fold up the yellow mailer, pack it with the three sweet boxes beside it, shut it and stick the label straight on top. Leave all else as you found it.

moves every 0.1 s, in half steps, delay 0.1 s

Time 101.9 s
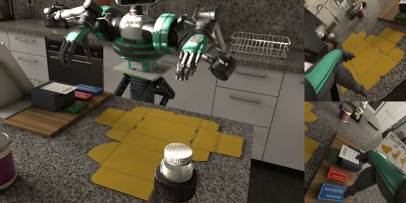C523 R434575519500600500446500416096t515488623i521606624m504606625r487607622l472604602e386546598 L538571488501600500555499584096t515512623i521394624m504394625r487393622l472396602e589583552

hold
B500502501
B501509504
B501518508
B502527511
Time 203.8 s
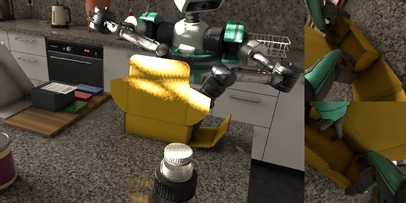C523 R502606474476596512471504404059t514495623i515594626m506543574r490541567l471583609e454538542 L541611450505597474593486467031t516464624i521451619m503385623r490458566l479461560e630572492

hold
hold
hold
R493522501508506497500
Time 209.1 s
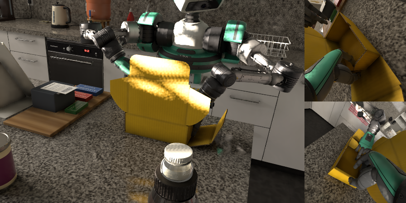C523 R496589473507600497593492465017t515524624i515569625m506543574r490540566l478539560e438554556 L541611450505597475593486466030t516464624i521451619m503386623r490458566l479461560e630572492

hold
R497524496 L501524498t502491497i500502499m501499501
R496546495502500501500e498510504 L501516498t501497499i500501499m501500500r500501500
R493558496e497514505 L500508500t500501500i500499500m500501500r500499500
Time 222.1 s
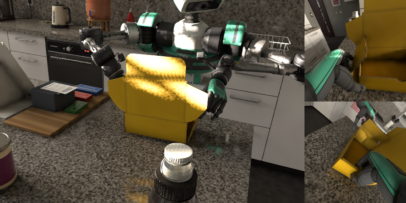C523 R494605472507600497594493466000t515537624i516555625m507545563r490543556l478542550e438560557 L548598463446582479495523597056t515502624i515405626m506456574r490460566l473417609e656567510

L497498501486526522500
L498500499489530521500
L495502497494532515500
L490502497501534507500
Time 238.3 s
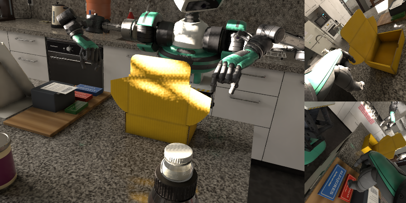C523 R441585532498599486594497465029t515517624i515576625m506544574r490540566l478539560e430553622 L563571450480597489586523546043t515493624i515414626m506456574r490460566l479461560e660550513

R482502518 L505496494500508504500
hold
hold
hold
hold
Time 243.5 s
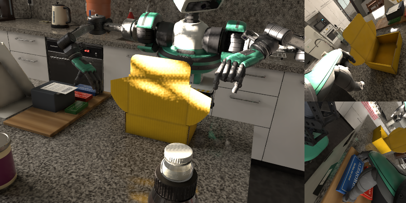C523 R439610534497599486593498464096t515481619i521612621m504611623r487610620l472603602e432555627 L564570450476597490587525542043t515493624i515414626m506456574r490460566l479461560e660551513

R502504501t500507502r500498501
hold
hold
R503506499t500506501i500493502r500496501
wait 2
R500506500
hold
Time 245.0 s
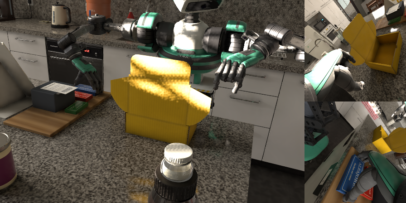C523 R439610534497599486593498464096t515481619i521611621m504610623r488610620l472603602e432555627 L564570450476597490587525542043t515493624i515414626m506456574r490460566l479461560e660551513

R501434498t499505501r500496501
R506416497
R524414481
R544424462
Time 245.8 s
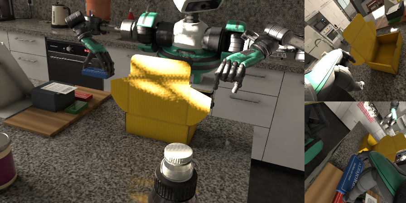C523 R456585519497599486593498464096t516481619i521611621m504610623r488610620l472603602e428554615 L564570450476597490587525542043t515493624i515414626m506456574r490460566l479461560e660551513

R599498414498498499500
R599502414
R599504414
R599504414t497505501m500495501r500498501e518490392
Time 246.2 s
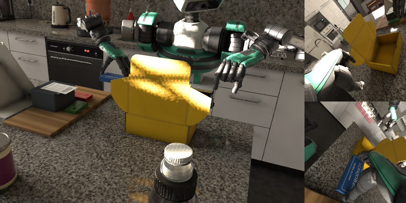C523 R477585501497599487594498465096t516481619i521611621m504610623r488610620l472603602e426554592 L564570450477597490587525542043t515493624i515414626m506456574r490460566l479461560e660551513

R599504414
R600504412498498499500
R599510414
R595514417i501493503r500496501e555496403
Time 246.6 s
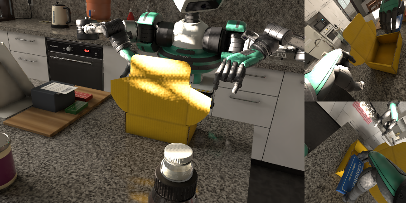C523 R499586482497599487594498466096t515481619i521611621m504610623r488610620l472603602e432552567 L564570450477597490587525542043t515493624i515414626m506456574r490460566l479461560e660551513

R586514425e557492417
R571514438e553496433
R552512453e543500452
R535510468
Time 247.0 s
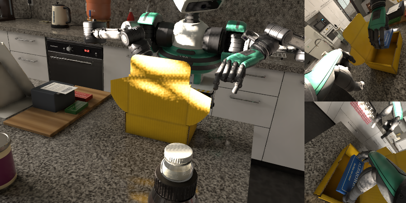C523 R516589467497599487594498466096t515480619i521610622m504610624r488609620l472603602e445551549 L564570449476597490587525542043t515493624i515414626m506456574r490460566l479461560e660551513

R515504483
R503502495t499505502i500494502r500498501
hold
hold
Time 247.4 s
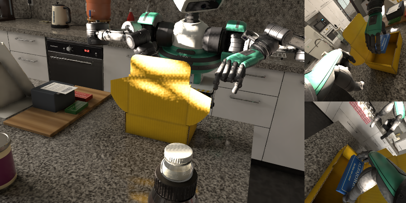C523 R520590464498599486594498466096t515480619i521610622m504610624r488610620l472603602e449551544 L564570450476597491587525542043t515493624i515414626m506456574r490460566l479461560e660551513

hold
Rt500505501r499496501
R499512502
R497536501
R496560498
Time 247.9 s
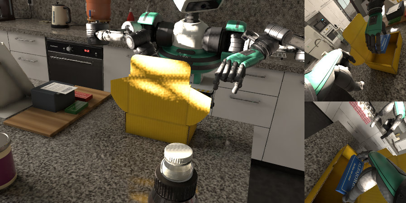C523 R520591464498599486594498466096t516480619i521610622m504610624r487609621l472603602e449552544 L564570450476597491587525542043t515493624i515414626m506456574r490460566l479461560e660551513

R498574499i500494502r500498501
R500572500e499528502
R501560503e499520502
R499546502e499516502
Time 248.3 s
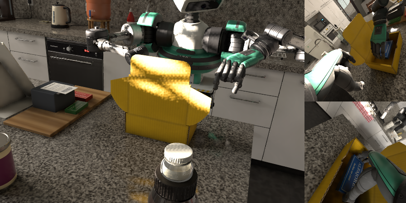C523 R519605464498599486594498466096t516480619i521610622m504610624r487609621l472603602e448558545 L564570449476597491587525542043t515493624i515414626m506456574r490460566l479461560e660551513

R499536502
R500524500t497505502r500497501
hold
hold
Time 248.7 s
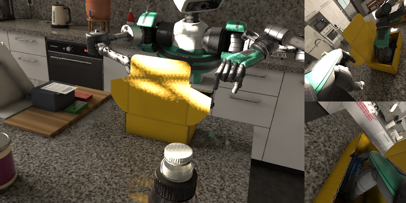C523 R519613464498599486594497466096t516480618i521610622m504609624r487609621l472603602e448561545 L564570450476597490587525542043t515493624i515414626m506456574r490460566l479461560e660551513

hold
hold
Rt499503501i500497501m500498500r500499500
Rt500501500i500501500m500501500r500501500
Rt500499499i500501499m500501499l500501499
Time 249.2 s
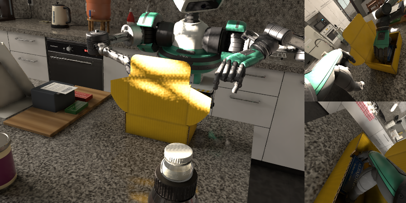C523 R519613464498599486594497466096t515479619i521611621m504610623r487610621l472603602e448561545 L564570450476597490587525542043t515493624i515414626m506456574r490460566l479461560e660551513

Rt500498499i500501499m500502499r500502499l500502499
Rt500498499i500501499m500502499r500502498l500503498
Rt501497498i500502498m500503498r500503498l500504498
Rt505493495i500509494m500510493r500509493l500510493
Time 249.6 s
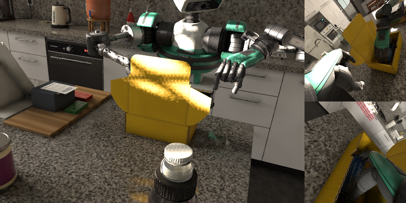C523 R519614464498599486594498466096t515476617i521613620m504612622r487612619l472606601e448562545 L564570450476597491587525542043t515493624i515414626m506456574r490460566l479461560e660551513

Rt500493494r501508494l500510493
Rt499497497m500507495r501507495l500509493
Rt497501500r500505497
R500498500r500503498
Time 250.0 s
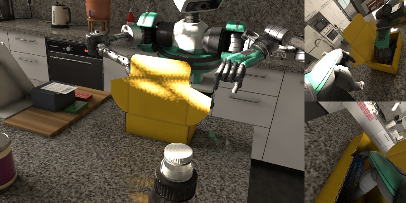C523 R519614464498599486594497466096t516469612i521622614m504622616r488621613l472616593e448562545 L564570450476597490587525542043t515493624i515414626m506456574r490460566l479461560e660551513

Rl500502498
Rl500501499
R500498500
R500482500
R500456500
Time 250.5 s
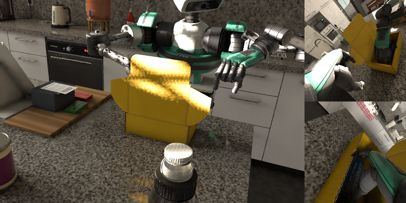C523 R519614464498599486594497466096t515471613i521622614m504622615r488623611l471619591e448562545 L564570450476597490587525542043t515493624i515414626m506456574r490460566l479461560e660551513

R499424502
R498394504e501452498
R476390515e485450517
R439414538497500501500e458468546
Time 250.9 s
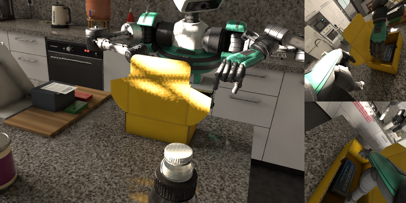C523 R519598464498599486594497466096t515471613i521622614m504622615r488623611l471619591e448555545 L564570450476597491587525542043t515493624i515414626m506456574r490460566l479461560e660551513

R407446557496500503500e440486572
R391466567496500503500e438492589
R384480571
R385492573498500504500 L502500501
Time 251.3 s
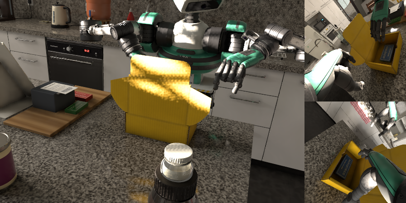C523 R502584474496598483594498466096t515471613i521622614m504622615r488623611l471619591e437551559 L564570449476597491587525542043t515493624i515414626m506456574r490460566l479461560e660551513

R385500573498500504500
R383502572498502504500
R383502572498502504500
R383504572498500504500
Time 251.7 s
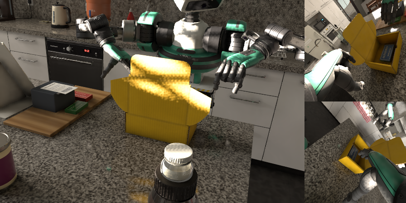C523 R477583490495598480594498466096t515471613i521622614m504622615r488623611l471619591e428553581 L564570449476597491587525542043t515493624i515414626m506456574r490460566l479461560e660550513

R383504572496500503500
R383506572
R392510568498500504500
R404514558498500504500
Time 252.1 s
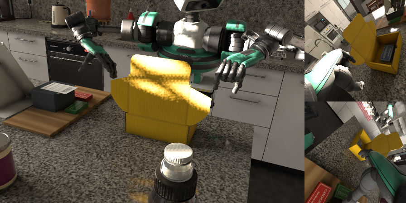C523 R452584505493597477594499465096t515471613i521622614m504622615r488623611l471619591e426555602 L564570450476597491587525542043t515493624i515414626m506456574r490460566l479461560e660550513

R423514548
R444512534499502502500
R467506521
R486502509
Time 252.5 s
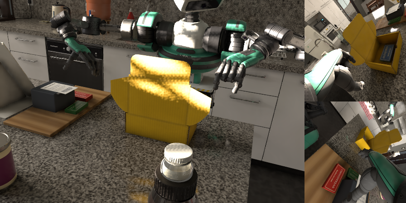C523 R435586515492597475594499465096t515471613i521622614m504622615r488623611l471619591e428554613 L564570450476597491587525542043t515493624i515414626m506456574r490460566l479461560e660550513

hold
hold
R500518500t500502501i500496502m500497502r500497502l500499502
R500536500t500506504i500494504m500495504r500494504l500497503
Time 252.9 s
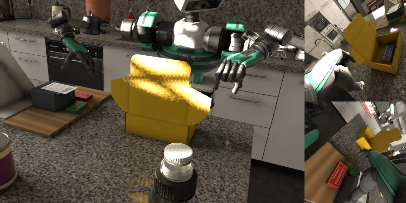C523 R433586516491597475594500465096t515471613i521622614m504622615r488623611l471619591e428554614 L564570450476597491587525542043t515493624i515414626m506456574r490460566l479461560e660550513

R500550500t500507505l500496504
R500556500t500504503i500496503m500495504r500495504l500495505
R502558501i500496503m500495503r500496503l500496503
R502552501
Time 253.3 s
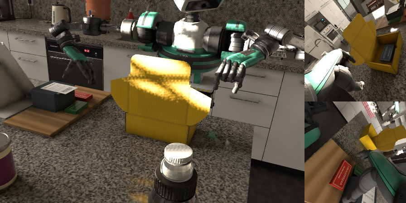C523 R433596516491597476594500465096t515478618i521616618m504617619r488617615l471614595e428555615 L564570450476597490587525542043t515493624i515414626m506456574r490460566l479461560e660550513

R500542500t500502501m500498501r500498501
R500532500
R500526500t500504501i500497501m500498500
R499522502t501501500i500499500m501500500
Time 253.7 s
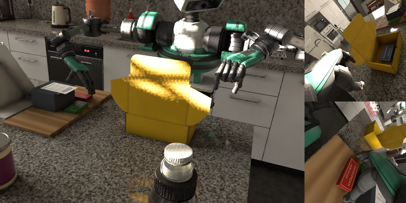C523 R433606516491597476594500465096t515479619i521613620m504613622r488614618l472611597e428556615 L564570450476597490587525542043t515493624i515414626m506456574r490460566l479461560e660550513

R499514502m500501500
Rm500501500
hold
hold
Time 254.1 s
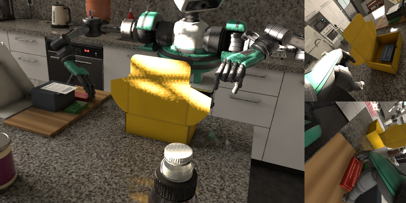C523 R433609517491597475594500465096t516481619i521612620m504613622r488614618l472611597e428556615 L564570450476597490587525542043t515493624i515414626m506456574r490460566l479461560e660550513

hold
Rt500502501i501499501m500497502r500497502l500497503
Rt500504503i501497502m500495503r500495503l500495504
R500500500m500495503r500495503
Rt500504503i500496503m500494502r500494502l500495503
Rt500505502i500496502m500494501r500494501l500495503
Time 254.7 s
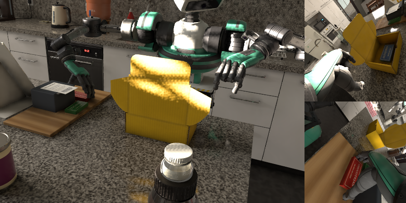C523 R433609517491597475594500465096t515484621i521610622m504608625r488609621l472606601e428556615 L564570450476597490587525542043t515493624i515414626m506456574r490460566l479461560e660550513

Rt500507502i500495502r500495501
Rt500506502i500495502m500494500r500494500l500499501
Rm500495500r500494500
Rt500497499m500499500l501499500
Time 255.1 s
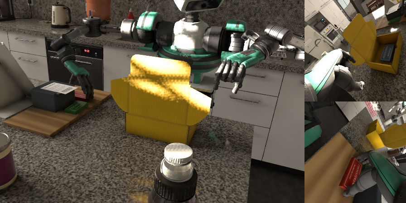C523 R433610516491597475594500465096t515489623i521605624m504603625r488602621l471603603e428556615 L564570450476597490587525542043t515493624i515414626m506456574r490460566l479461560e660550513

Rt500499500i500501500m500499501l501497502
Rt500505501i499500500m500498500
R500500500t500510503i500497501m500496501l500498501
Rt500512503i500496501m500496500
Rt500512503i500494502m500493500l500499501
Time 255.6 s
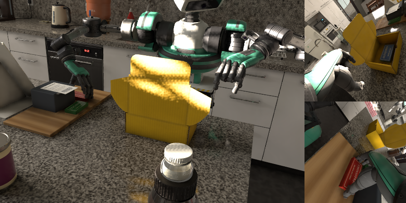C523 R433609517491597475594500465096t515489623i521604625m504602625r488599621l472600605e428556615 L564570450476597490587525542043t515493624i515414626m506456574r490460566l479461560e660550513

Rt500512503i500493502m500492500r500497500l500497501
R500502500
R500502500l500498501
hold
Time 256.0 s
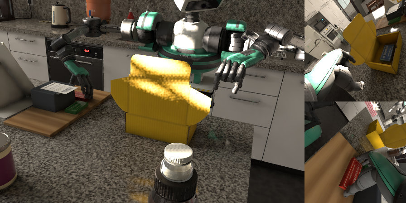C523 R433609516491597475594500465096t515490624i521602625m504601625r488596621l472596606e428556615 L564570450476597490587525542043t515493624i515414626m506456574r490460566l479461560e660550513

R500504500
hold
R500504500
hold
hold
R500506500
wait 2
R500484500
